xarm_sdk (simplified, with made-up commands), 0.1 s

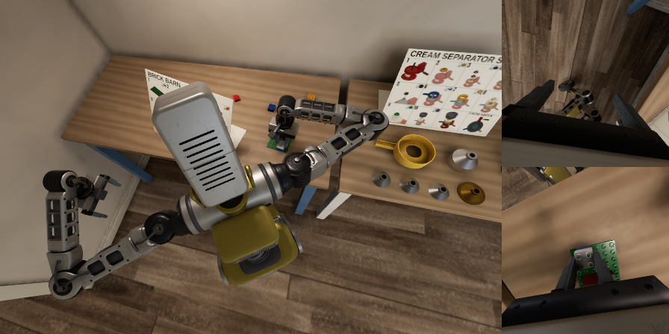R 257 -270 46, -12 12 -99, 70 72 0, 31. L 255 430 152, 0 0 -100, 83 -55 0, 110. Base. Camera -168 -44 907, 40 -6 -92, -37 -92 -10
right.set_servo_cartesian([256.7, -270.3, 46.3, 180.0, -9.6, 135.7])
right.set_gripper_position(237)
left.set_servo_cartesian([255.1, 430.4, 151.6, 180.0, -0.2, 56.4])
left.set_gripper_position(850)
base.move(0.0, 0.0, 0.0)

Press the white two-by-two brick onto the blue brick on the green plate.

right.set_servo_cartesian([255.8, -270.2, 41.2, 180.1, -9.5, 135.6])
right.set_gripper_position(11)
left.set_servo_cartesian([255.5, 429.9, 151.8, 180.1, -0.2, 56.4])
